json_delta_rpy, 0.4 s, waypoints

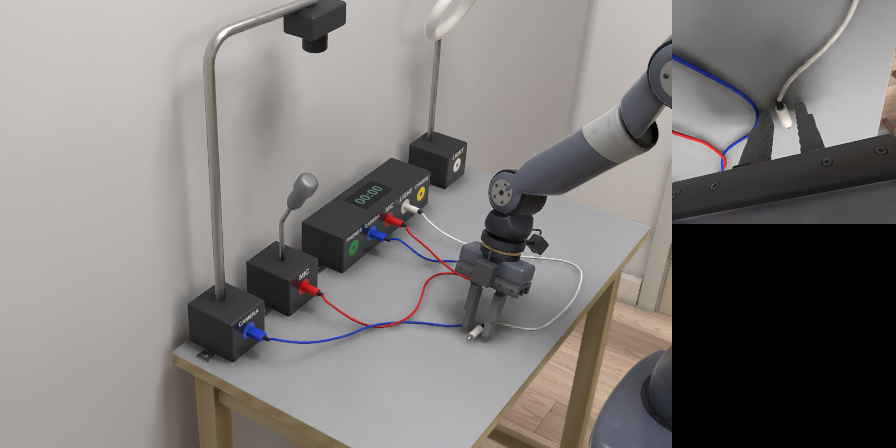R 393 82 19, 2 32 -95, -100 6 0, 26. Base. Camera -121 1221 996, 48 -69 -54, -81 -58 2

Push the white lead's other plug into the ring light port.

{"arm": {"position": {"x": 1.2, "y": 1.0, "z": -2.9}, "rotation": {"roll": 0.0, "pitch": -0.1, "yaw": 0.0}}}
